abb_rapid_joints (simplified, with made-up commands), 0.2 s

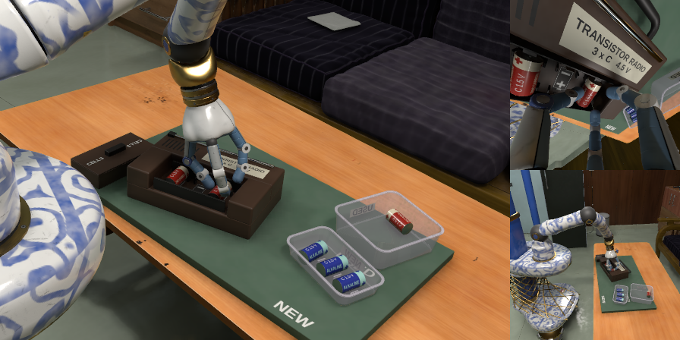R joints -5 64 40 99 -78 56 143, 498 207 534, 20 -26 -94, 57 -75 33, 39, tips 0 -28 147, 24 14 147, -24 14 147. Torso joints 317. Base. Camera 29 -635 1164, 45 72 -53, 87 -48 10
MoveAbsJ [-5.5,64.1,40.5,98.5,-78.0,56.4,143.1], v10, fine, tool0;
g_MoveTo 39.3;
Set_thumb [0.0,-27.5,146.7];
Set_index [23.8,14.1,146.7];
Set_middle [-23.8,14.1,146.6];
Set_torso [317.5];
Set_base [0.0,0.0,0.0];

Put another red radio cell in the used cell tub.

MoveAbsJ [-6.1,65.4,39.5,97.8,-78.8,55.7,143.7], v60, fine, tool0;
g_MoveTo 39.5;
Set_thumb [0.0,-28.3,146.7];
Set_index [24.1,14.3,146.8];
Set_middle [-24.4,14.7,146.7];
Set_base [0.1,0.0,0.0];
